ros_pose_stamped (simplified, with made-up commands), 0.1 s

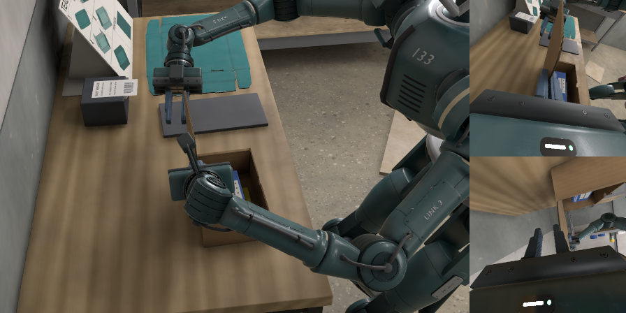R 590 -117 140, 12 89 -44, -99 13 -1, 23. L 560 121 194, 4 -90 -43, -100 -5 1, 3. Base. Camera 586 1024 970, -8 -76 -64, -99 12 -2
right_pose: {position: {x: 0.5901, y: -0.1172, z: 0.1398}, orientation: {x: -0.561, y: 0.635, z: 0.346, w: 0.403}}
right_gripper: {position: 0.0231}
left_pose: {position: {x: 0.5596, y: 0.1211, z: 0.1936}, orientation: {x: 0.613, y: -0.581, z: 0.384, w: 0.372}}
left_gripper: {position: 0.0027}
base: {forward: 0.0000, left: 0.0000, turn_left: 0.000}

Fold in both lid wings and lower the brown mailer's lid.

right_pose: {position: {x: 0.5723, y: -0.1031, z: 0.1408}, orientation: {x: -0.571, y: 0.626, z: 0.350, w: 0.399}}
right_gripper: {position: 0.0342}
left_pose: {position: {x: 0.5596, y: 0.1212, z: 0.1935}, orientation: {x: 0.614, y: -0.581, z: 0.384, w: 0.372}}
left_gripper: {position: 0.0000}
